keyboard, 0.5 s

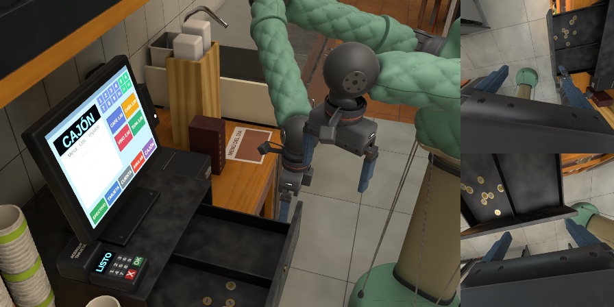R 142 808 864, -5 100 2, 32 0 95, 110. L 191 554 675, 0 100 0, -74 0 67, 110. Camera 1035, 0 60 80, 100 1 0

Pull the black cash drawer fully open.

esc
